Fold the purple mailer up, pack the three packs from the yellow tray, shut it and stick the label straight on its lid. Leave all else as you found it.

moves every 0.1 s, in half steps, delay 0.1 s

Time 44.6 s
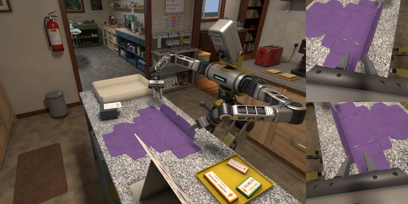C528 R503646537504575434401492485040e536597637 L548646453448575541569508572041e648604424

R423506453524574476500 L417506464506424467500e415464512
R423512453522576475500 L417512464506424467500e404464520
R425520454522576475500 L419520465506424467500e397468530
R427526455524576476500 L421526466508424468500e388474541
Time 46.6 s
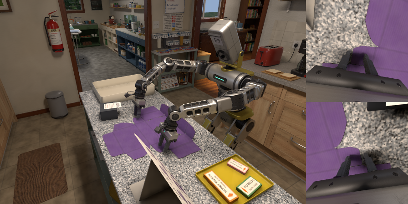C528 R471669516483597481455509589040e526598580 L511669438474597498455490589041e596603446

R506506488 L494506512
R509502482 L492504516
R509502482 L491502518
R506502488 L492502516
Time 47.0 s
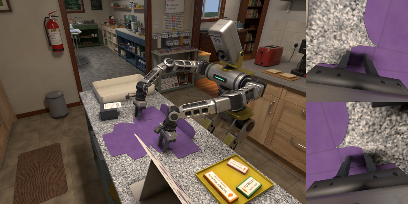C528 R472670514482597482455509589041e526599579 L510670440475597496454491589042e594604448

hold
R506492488 L493492514
R506478488 L492478516
R509462482 L490462520
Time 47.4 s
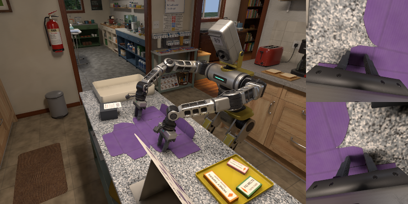C528 R472668514482597483455508589042e526598578 L510668440475597496454492589042e594603448

R513454475 L489454526
R517456468 L485456533
R520460465 L482460538
R513472480 L491472522
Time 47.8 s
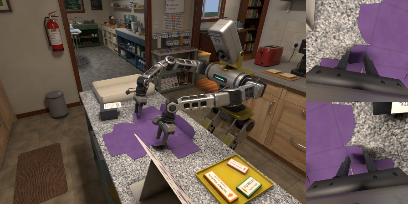C528 R474658510482597482455508589041e528593576 L508658444475597496454492589042e593598450

R500486504495500497500 L504486497
R492498525479500489500 L516500479522500509500
R494504533459500479500 L524504476541500521500
R498510535450500474500 L527512478550500526500
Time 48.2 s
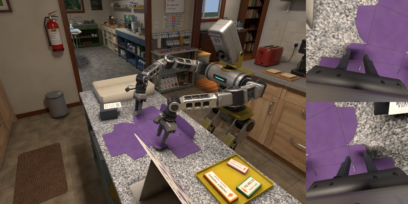C528 R474657514490594467456525586040e525595587 L510657442467594511456475586041e600600443

R499514533450500474500 L525514479551500527500
R498526521465500482500 L516528486535500518500
R499542506481500493500 L506542497516500508500
R502534496 L500532504505500503500
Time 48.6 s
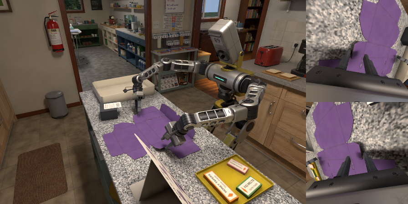C528 R474663518502583444461552576040e523605599 L514663439455583534462448576041e609610436

L500514500
hold
hold
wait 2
R506506489 L494504511
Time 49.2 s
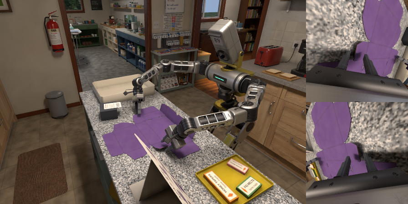C528 R474664518502582443461553576040e523606600 L514665439455582535462447576041e609611436

R511510479 L488508523
R513502475 L486502527
R512488477 L488488523
R511474479 L492476520
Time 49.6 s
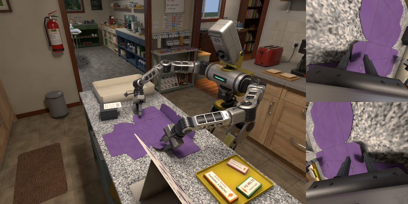C528 R476665514501582443461553576040e523605597 L512665444455582534462447576041e607610437

R511470479 L492470520
R512472477 L488472523
R513476475 L487476525
R513494475 L487494525
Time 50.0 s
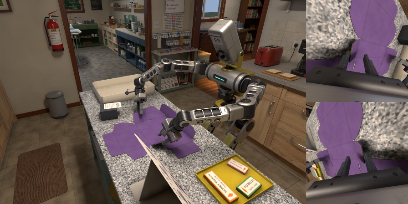C528 R478659509501582443461553576040e523602595 L509659448455582534462447576041e605607438

R512512477 L489512521e486498509
R510526480 L491528522
R509530482 L490530520
R506522489 L494520511
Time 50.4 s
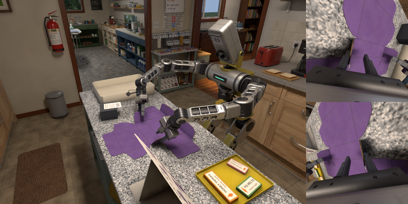C528 R481662505502582443461553576040e523604592 L507662453455582534462447576041e603608440

hold
hold
R498504504501500498492 L502504496502500501492
R495506509 L505506491
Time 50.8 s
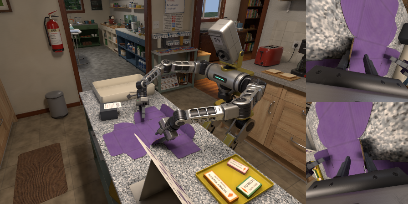C528 R481664504502582443461553576040e523604591 L506663454455582535462447576041e603609440

R494506511500500500492 L506508488500500500492
R494508511 L506506488500500500492
R494508511500500500492 L506508489500500500492
R494506511 L506508489500500500492
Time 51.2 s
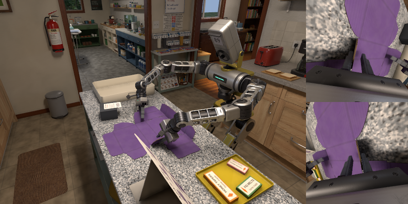C528 R480665506502583444461553576017e523606592 L508665451455582535462447575020e604610439

R496502507500500500492 L503504495500500500492
L501500498500500500493
R500500500500500500496 L500500500500500500495
hold
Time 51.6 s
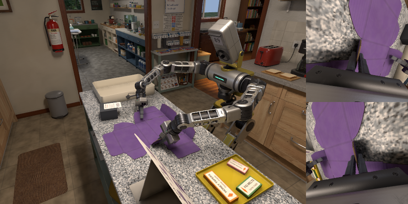C528 R480666507502583444462553576003e523606593 L508666450455582535462447575004e604610439

R500500500499500502510 L500500500498500499495
R501498498506498505500 L501498503488500501500
R504494497514494512500 L500494504478500504500
R506492497522494518500e506460476 L502492505466498509500
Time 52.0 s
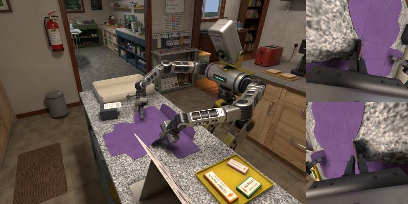C528 R480666507500584446459549577013e523604592 L508666451454584530462451578003e605608438

R508492497528494519500e510452467 L503492506458496512500
R512490499528490512500 L505492507459496519500
R511492501526488502500 L507492508463496528500
R508494502524490497500 L510496507469496529500
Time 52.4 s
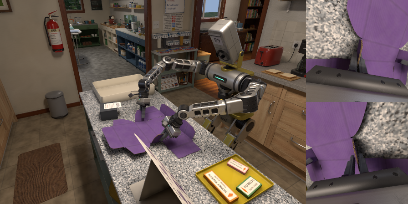C528 R482664507494593463449529581013e525597584 L509664452444583503463472588003e608596437

R511494501522492493500 L509498509474498529500
R511496501523494491500 L509500509474498529500
R511498501523494490500 L507498508473496531500e517548480
R511498501521496491500 L506496505476496528500e517556480
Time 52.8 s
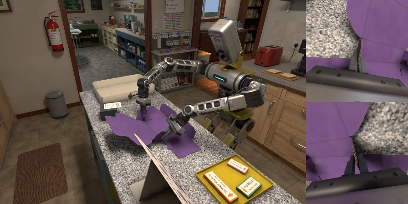C528 R484663507501598480446517582013e528598573 L511663454428568486465482592003e612598435

L502496501486498518500e510532489
R502500501
hold
hold
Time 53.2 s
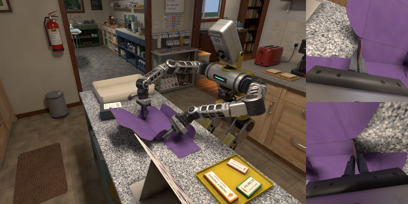C528 R485662508504599486445514583013e529598570 L512662455422559480466486593003e613602433

hold
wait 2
L497502496
hold
hold
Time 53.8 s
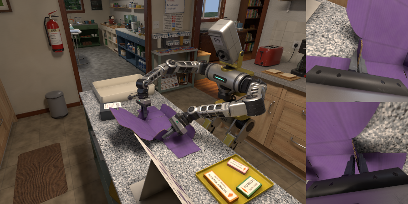C528 R485662507504599486445514583013e529598570 L512662454422559480466486593003e613602433

L500500500
R500500500500500500487
hold
hold
hold
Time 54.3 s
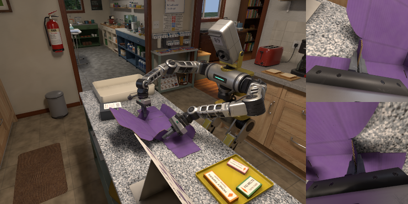C528 R485662507504599486445514583002e529598570 L512662454422559479465486593003e613602433

R500500500498500504500 L500500500501502494511
R502500501496500507500 L502500501504504484500
R502500501493500514500 L504498502507506474500
R504502502489498521500 L506498501508506468500
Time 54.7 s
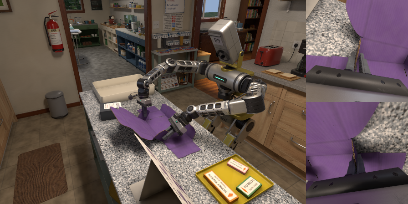C528 R485662508499599484445513582002e528596574 L512663454429568483466488593014e611597435

R506502505485498528500 L507498504509508466500
R508502506482498534500 L507500504509510466500e487488511
R510502507482496534500e498470560 L509500505509512466500
R511504506483494532500e497488553 L511502506506512467500
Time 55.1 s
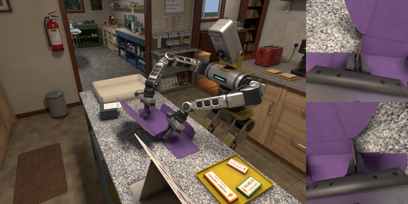C528 R487662509477593471441510580002e527588587 L514663455447585493470490595014e608593438

R508502502490496520500e499496529 L506502505504508479500
R504500500496498507500 L503502504
hold
hold
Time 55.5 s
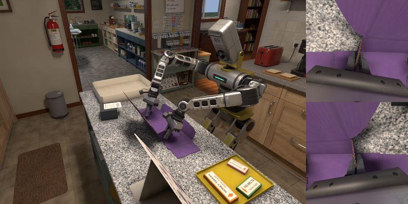C528 R488662509470589466439510579002e527587592 L515663456455589496473490596014e606593439

R498502499
L500500500
hold
L501498503
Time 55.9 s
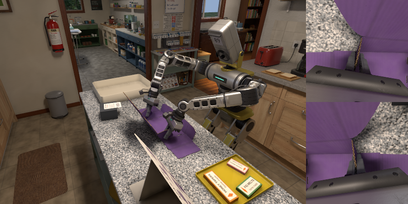C528 R488663509471589466439510579002e526588591 L515663456455589496473491596014e606593439

hold
hold
hold
L500500500500500500487
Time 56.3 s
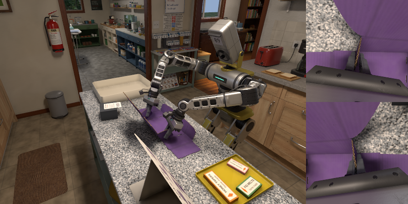C528 R488663509471589466439510579002e526588591 L515663456455589496473491596014e606593439

hold
hold
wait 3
R500502500494488503500 L500502500502512505500
R502504501486474506500 L502504501504524513500
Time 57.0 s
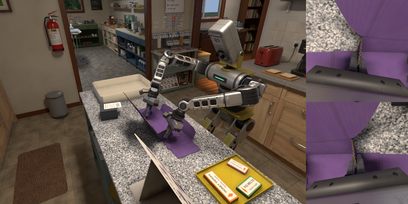C528 R488663509470589466439510578002e526588593 L515663456454589496473490596003e607594438

R501506503478462507500 L504506500508536520500
R501504503476454508500 L504504500509546523500
R502504501475450509500 L503504499508552524500
R502504501476448512500 L502504501505552525500
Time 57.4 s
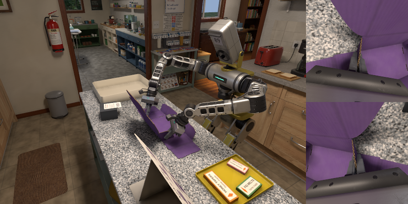C528 R487663511480581445419517555002e525598606 L516663454443581516503483598003e617603431

R501502498476446515500 L499504502502552526500
R501502498478446516500 L498502504499554524500
R502502496482446518500 L497504505497556523500
R503504495483446520500 L499504506494556524500
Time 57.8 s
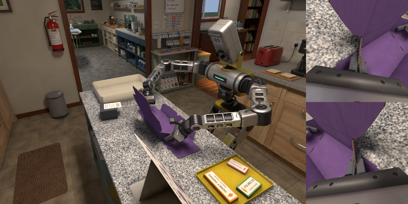C528 R486664513497569427403516518002e525613613 L517664453439568540542485589003e621616429

R505504494485446524500 L500506509489554526500
R508504493487448529500 L499506511484552526500
R509504491490450533500 L498504512480552526500
R509504491490450536500 L498504512476550528500
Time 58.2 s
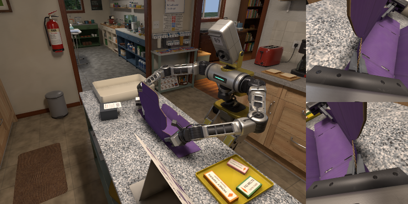C528 R486664514514560421402498481002e525622610 L517664452444559558573502568003e618624432

R510504489494452537500 L499506515473548526500
R510504489496454538500 L499504515471546525500
R511504488498456542500 L496504516466544525500
R511504488499460545500 L496504516466540527500
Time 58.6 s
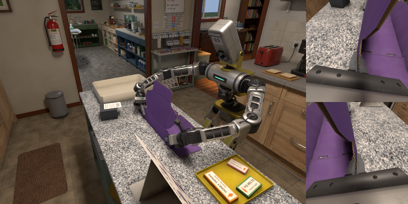C528 R486664514524559423418471451002e525624605 L518664452452559565588529538003e613625435

R511502488501464546500 L496502516463536528500
R512502486500466547500 L498502517461534527500
R514502487501470550500 L498502517458530528500
R513502489501474550500e497482514 L497502519458526528500
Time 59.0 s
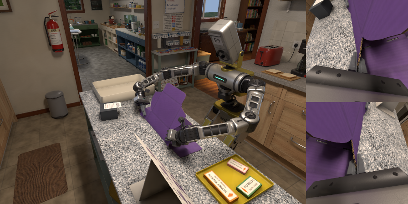C528 R487665514523566429448446433002e525623605 L518664452456566561584554502003e613624434

R513502489503478551500 L497502519457524530500e521484486
R513502489502480553500 L498504517457520530500
R514504490502482553500 L500506518457518531500
R514506490503486551500 L501508516457514530500
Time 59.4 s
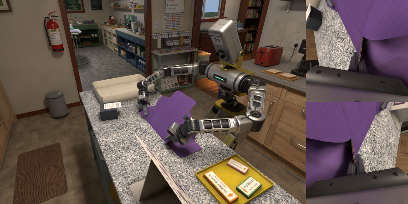C528 R488664514508573432486434426002e525619611 L519664454450573546568567469003e619621431

R514508490503488542500 L501508516464512522500
R512508490502492530500 L499510515474508516500
R506510489497498510500 L494512511494502508500
R503512490494504486500 L494512508515496497500
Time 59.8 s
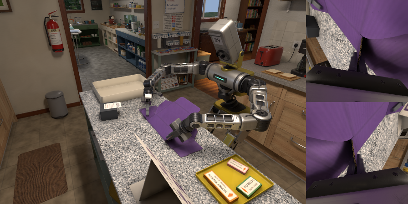C528 R490664514494576435508436424003e525617613 L520664455444576534557565449003e622619429

R501510489490510468500 L492510507532490487500
R498506490489514456500 L490506506541486483500
R499504488492516451500 L490506506546484477500
R502502488494518447500 L492504507545482474500
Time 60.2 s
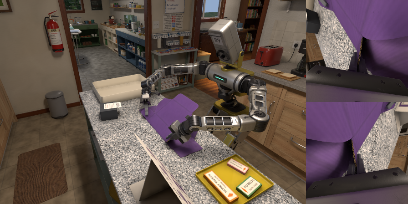C528 R488665514507573432483434427002e525620610 L519664453449573545569566471003e618622432

R502502488493522449500 L493502510544478476500
R504500488492524451500 L493502510544476476500
R504500488494528452500 L493500510542472475500
R506498488495530453500 L494498512542470477500
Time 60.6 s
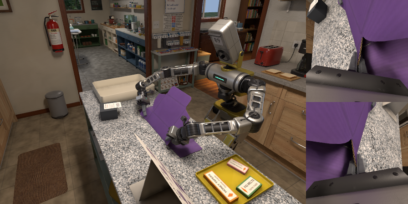C528 R487665514518567428447445436002e525623607 L518665452453567558583555505003e615624433

R506498488497532453500 L494498512538468475500
R507498486499532454500 L493498514536468474500
R507498486500534457500 L493498514534466475500
R509498487502536458500 L494498515532464474500
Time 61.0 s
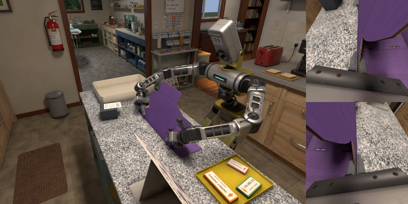C528 R486665514519561423418468453002e525623608 L518665451449561561586532539003e616625433

R512498486504540462500e500488513 L495498518529460475500e514490490
R510496485505540464500 L493498517526460475500
R508496484511530461500 L492496516526470468500
R504496484515520458500 L489496512525480461500
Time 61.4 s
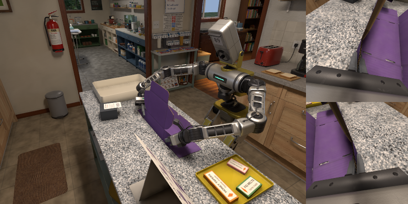C528 R486665514512562422402494480002e525620610 L517665452444562555574506567003e618621431

R504498484516510461500 L489498512523490465500
R504498484512504468500 L491498513518496473500
L491496513512498486500
R508496489497500492500 L493496514
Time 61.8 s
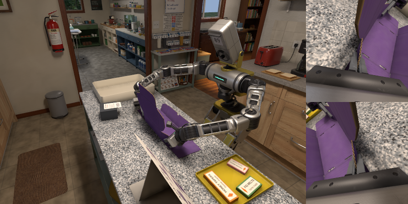C528 R484665513521567429402519490002e524618602 L516665451455567558566481573003e611619435

hold
R509498487 L497498514506502501500
hold
hold
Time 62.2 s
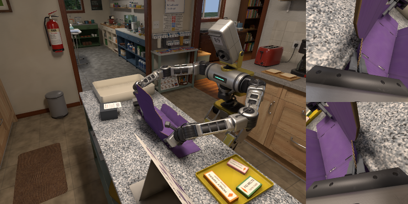C528 R485665513521568429403520490002e524618602 L516664451455568558565480573003e610619435

R510498489495498497528 L494498515505502503528
hold
hold
hold
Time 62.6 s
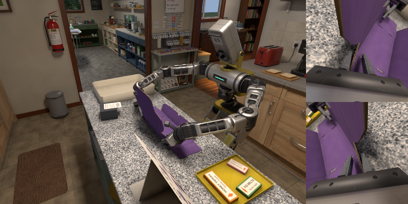C528 R486664511522566428403521489030e524618602 L515664453455566560566479572031e610620436

R498498504 L504498497
R495488513 L510488489
R492476525 L516476479
R489462539 L525462466
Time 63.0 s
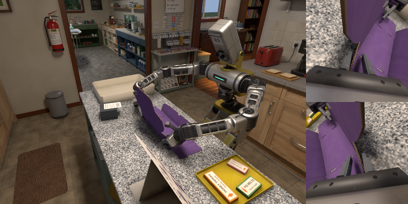C528 R485663513523566428403521489030e524617604 L517662451455566560566479572031e612618434

R485454551 L531454458
R483450554 L533450454
R483454550501504498500 L531454462498498495500
R480478530503522495500 L516468499491476482500
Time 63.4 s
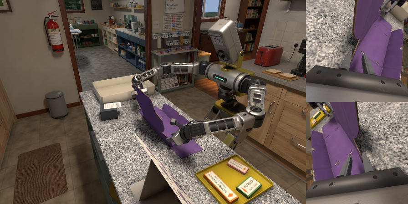C528 R482653524522566428403521489030e525613611 L523653442455566560566479572031e617614431

R476504512502540492500 L500484543487454468500
R475514505503548490500e510488537 L497492562484444462500
R476516503501550489500 L499492563484442462500
R476516503501550489500 L499490563484442462500e466422527
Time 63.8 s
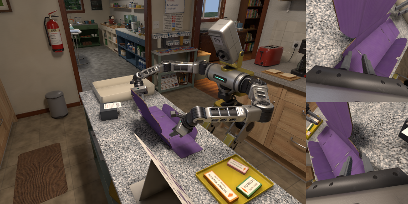C528 R477653527504566425406527519030e526611619 L524649451456582537532476592031e620601430

R475516505503552490500 L499490563483440459500
R474514507503552490500 L502488562483440459500
R477514506501550489500 L504492561484442462500
R477516506501550489500 L503508558484444465500
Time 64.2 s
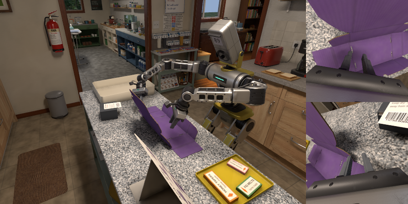C528 R471656528481568429422533553030e527606622 L524647465472596509484486598031e606586442

R476518508503552490500 L504532554485450468500
R477518509503552490500 L503564533492470480500
R480514508503548490500 L503582511
R487508504501530494500 L503556499
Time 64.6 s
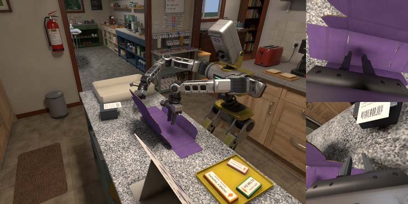C528 R466660530461571442450537578030e527598617 L525656474491599495455500589031e596588451

L500518500500500500500
hold
hold
R492508485 L501512498
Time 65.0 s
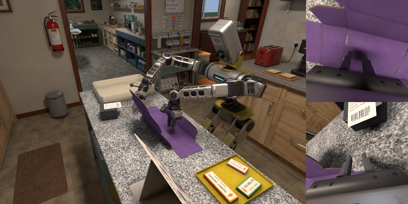C528 R465661530457572445458538582030e527597617 L525661474491599495455500589031e595589451

R484514469 L503522499
R484518462 L503526499
R483514464 L503524499
R494510463 L503526499
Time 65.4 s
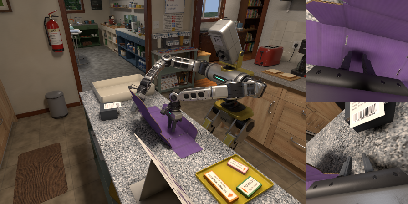C528 R462664524458572445458537582030e525600608 L526665474491599495455500589031e595592450

R506508463 L503526499
R515504463 L503526499
R523502469502500501500 L503522499
R534496504513498500500e503482506 L503518499
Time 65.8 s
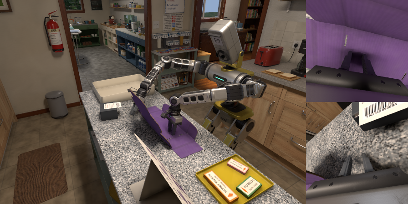C528 R464665516457572445457537582030e524599602 L526670473490599495455500589031e595593450

R543490538522498500500
R551486545527496500500
R558488532528496499500e508480524
R561490516528498499500
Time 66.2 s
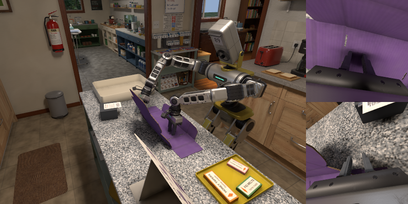C528 R474662523458580457455523586030e526593608 L526670473490599495455500589031e595593450

R563494504528498499500
R565498489526498498500
R564502477524498497500
R555506463519500494500
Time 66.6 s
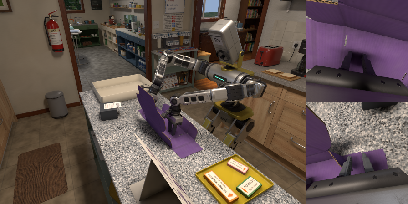C528 R488661523459587473455506589030e526588602 L526670473490599495455500589031e595593450

R545508453515500492500
R531514444508500493500
R517516437503500495500
R499520436502500496500
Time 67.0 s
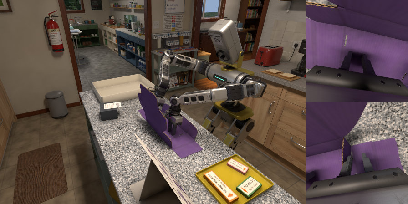C528 R497663512463591481455500589030e527588588 L526670473490599495455500589031e595593450

R488522444
R492510480
R503490515
R508446520e506460528
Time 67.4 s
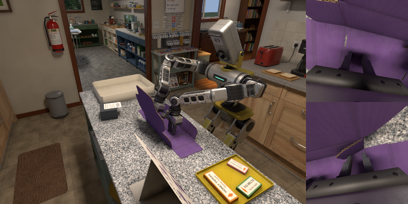C528 R496665505464592482455500589030e527590583 L526670473490599495455500589031e595593450

R511406510
R523398516501498498500
R535418536502500496500
R550454564504500493500
